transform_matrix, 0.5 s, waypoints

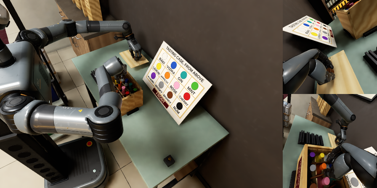R 471 69 173, 0 1 -100, 44 90 1, 24, tips 16 25 124, 25 65 125, 6 67 125, -13 41 58. L 650 337 72, 1 1 -100, -42 91 0, 13, tips 17 -32 123, 25 -59 124, 6 -63 125, -13 -41 57. Base. Camera 347 -656 911, 21 60 -77, 94 -34 -1
right matrix: -0.898 0.440 0.005 0.471 0.440 0.898 0.008 0.069 -0.001 0.009 -1.000 0.173; gripper: 0.024; thumb: 0.016 0.025 0.124; index: 0.025 0.065 0.125; middle: 0.006 0.067 0.125; ring: -0.013 0.041 0.058
left matrix: -0.909 -0.418 0.008 0.650 -0.418 0.909 0.008 0.337 -0.011 0.003 -1.000 0.072; gripper: 0.013; thumb: 0.017 -0.032 0.123; index: 0.025 -0.059 0.124; middle: 0.006 -0.063 0.125; ring: -0.013 -0.041 0.057
base: 0.000 0.000 0.000

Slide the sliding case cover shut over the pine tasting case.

right matrix: -0.898 0.440 0.003 0.497 0.440 0.898 0.008 -0.036 0.001 0.008 -1.000 0.183; gripper: 0.032; thumb: 0.016 0.022 0.124; index: 0.026 0.070 0.125; middle: 0.006 0.071 0.125; ring: -0.013 0.040 0.066
left matrix: -0.910 -0.415 -0.003 0.639 -0.415 0.910 0.010 0.277 -0.002 0.010 -1.000 0.172; gripper: 0.000; thumb: 0.019 -0.051 0.116; index: 0.024 -0.051 0.121; middle: 0.006 -0.052 0.120; ring: -0.013 -0.042 0.057
